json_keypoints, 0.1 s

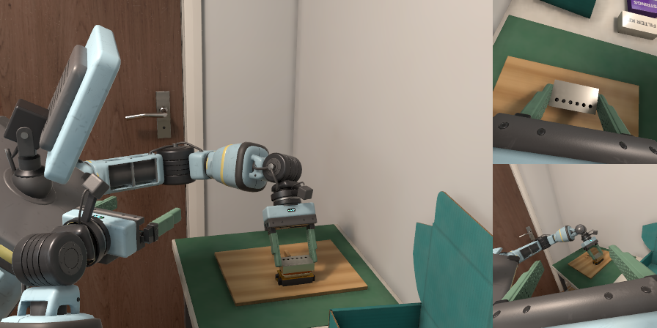R 386 -140 1132, 38 92 -7, 93 -38 3, 110. L 644 209 863, 17 -56 -81, -96 -30 0, 71. Camera 599 -1050 1552, -5 94 -35, 100 6 1
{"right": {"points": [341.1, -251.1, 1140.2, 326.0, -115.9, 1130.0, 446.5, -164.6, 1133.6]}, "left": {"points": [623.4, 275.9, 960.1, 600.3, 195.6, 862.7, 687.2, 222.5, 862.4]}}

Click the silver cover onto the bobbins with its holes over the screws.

{"right": {"points": [341.0, -251.0, 1140.0, 325.9, -115.8, 1129.8, 446.4, -164.5, 1133.4]}, "left": {"points": [623.0, 275.6, 956.2, 604.5, 196.8, 858.8, 681.9, 220.7, 858.5]}}
